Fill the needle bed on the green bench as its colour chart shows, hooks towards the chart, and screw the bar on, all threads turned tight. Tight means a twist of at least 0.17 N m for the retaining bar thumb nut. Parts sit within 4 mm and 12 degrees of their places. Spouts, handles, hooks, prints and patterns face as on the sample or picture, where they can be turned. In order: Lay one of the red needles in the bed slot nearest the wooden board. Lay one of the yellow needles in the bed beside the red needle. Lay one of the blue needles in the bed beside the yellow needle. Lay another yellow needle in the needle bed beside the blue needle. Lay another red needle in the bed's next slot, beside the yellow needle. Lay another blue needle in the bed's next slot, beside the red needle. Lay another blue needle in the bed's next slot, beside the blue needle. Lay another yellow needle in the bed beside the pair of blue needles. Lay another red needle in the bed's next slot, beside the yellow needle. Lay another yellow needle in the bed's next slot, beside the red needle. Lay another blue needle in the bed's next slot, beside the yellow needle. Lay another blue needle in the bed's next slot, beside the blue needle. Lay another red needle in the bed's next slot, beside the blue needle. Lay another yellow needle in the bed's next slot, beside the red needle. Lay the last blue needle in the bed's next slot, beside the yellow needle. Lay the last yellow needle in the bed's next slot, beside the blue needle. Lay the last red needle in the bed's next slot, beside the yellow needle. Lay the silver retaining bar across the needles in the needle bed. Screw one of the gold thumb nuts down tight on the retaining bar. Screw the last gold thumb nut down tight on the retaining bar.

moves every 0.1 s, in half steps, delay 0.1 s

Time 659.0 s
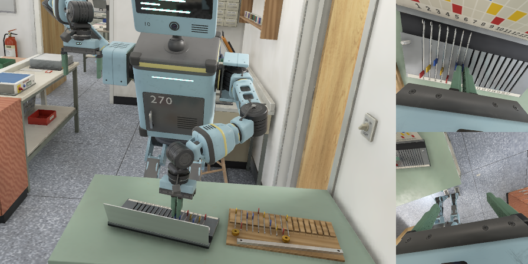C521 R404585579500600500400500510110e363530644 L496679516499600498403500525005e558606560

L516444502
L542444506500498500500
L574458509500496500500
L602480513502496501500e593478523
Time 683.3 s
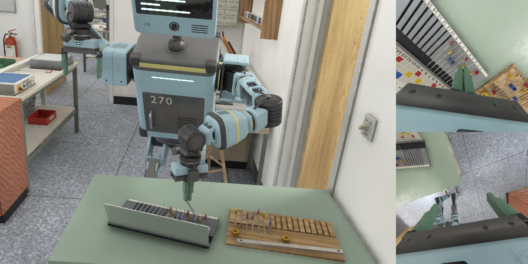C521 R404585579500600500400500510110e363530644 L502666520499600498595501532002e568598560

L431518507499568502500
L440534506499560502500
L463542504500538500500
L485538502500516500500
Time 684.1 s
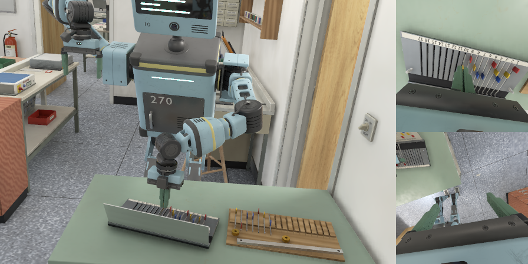C521 R404585579500600500400500510110e363530644 L485675522498600498597501475002e553603558

L501506496496500501500
L501512496493500502500
L501518498493500502500
L499518498493502502500e502500501
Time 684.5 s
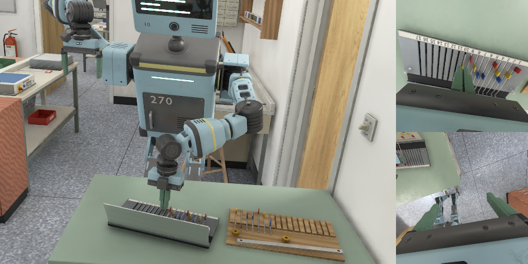C521 R404585579500600500400500510110e363530644 L485678521497600494597501475002e554604559

L500516500
L500514500
L503512505
L502508509502498501500
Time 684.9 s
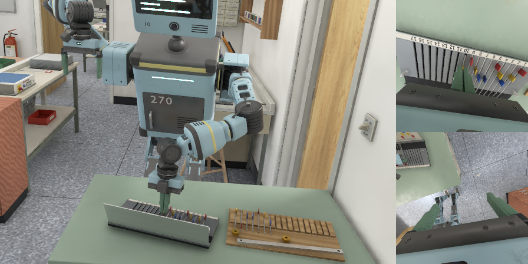C521 R404585579500600500400500510110e363530644 L485680521497600493597501474002e554604559

L502504507504498499500
L500506506507500498500
L500508506507500498500
L498506506507500498500
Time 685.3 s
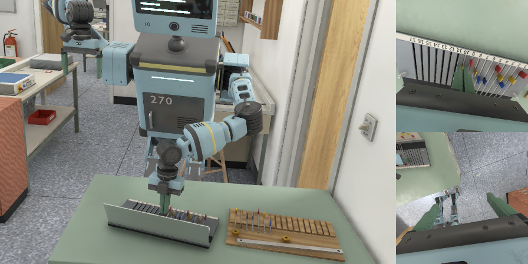C521 R404585578500600500400500510110e363530644 L485681522497600495597501475002e553605559

hold
L500506506
hold
hold
L501506504502500499510
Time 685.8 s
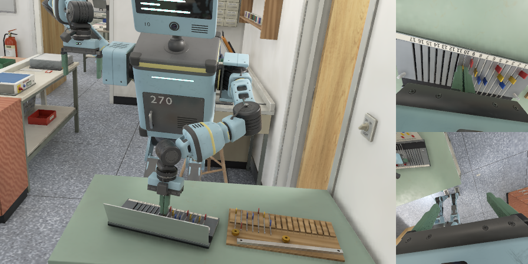C521 R404586579500600500400500510110e363530644 L485681522498600497597501475002e552605559

L500506506502500499506
L501498504
L501478498
L501462498
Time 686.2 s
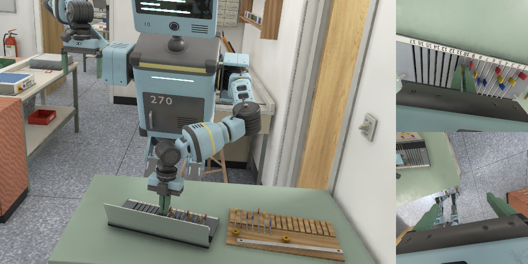C521 R404585579500600500400500510110e363530644 L486681522499600498597501475005e552606559

L502452501
L513446499
L532444497
L560454492500498500500
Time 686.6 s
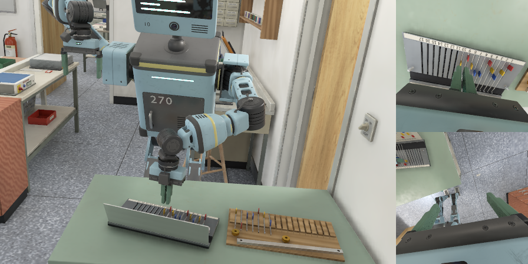C521 R404585579500600500400500510110e363530644 L487671522499600498597501475005e555600558

L592474491500496500500
L611492490502494501500
L617500490
L617500490500496500500
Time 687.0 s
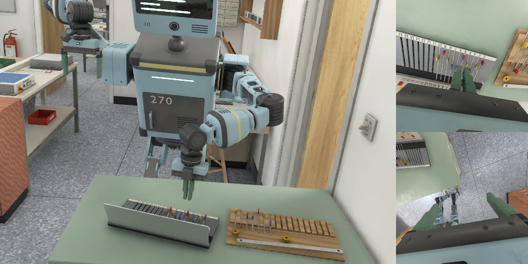C521 R404585579500600500400500510110e363530644 L507666520498600498598501478005e571596561

L619500491501494498500
L619500491
L619502491502496499500e568490538
L617502490500494500504
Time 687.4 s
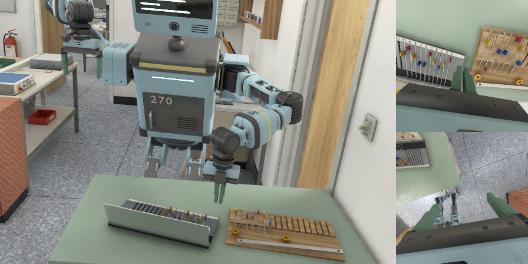C521 R404585579500600500400500510110e363530644 L533666518499600498598501481005e589596568

L618500488500494500500
L618500488500496500500
L618500488500494500500
L607510491
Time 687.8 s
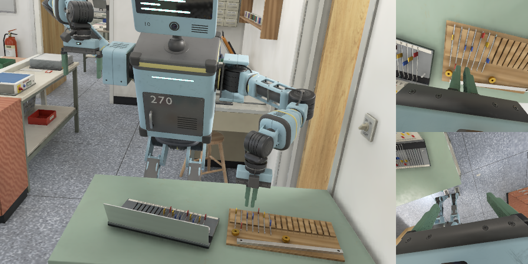C521 R404585579500600500400500510110e363530644 L559666516499600498599501485008e602595578

L587528494501496498500
L557540496
L526540497
L507528498
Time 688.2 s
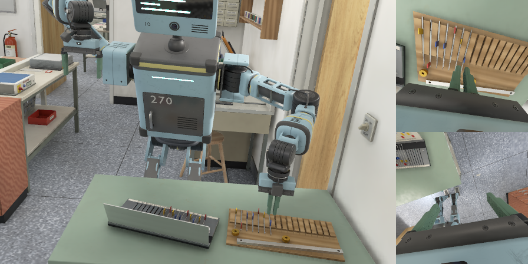C521 R404585579500600500400500510110e363530644 L575672514499600498599501488008e607597583

L500512500
hold
hold
L501510504
L502520509502500501500e500500500
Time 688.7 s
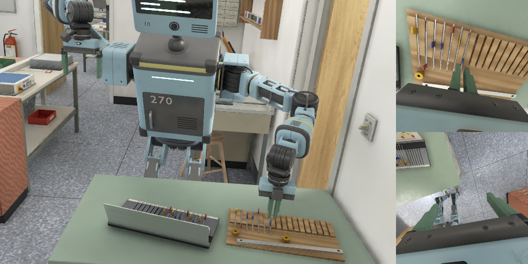C521 R404585579500600500400500510110e363530644 L575674514499600498599500487008e607598583

L501528511
L500526506502500501500
L499526504
L500522500
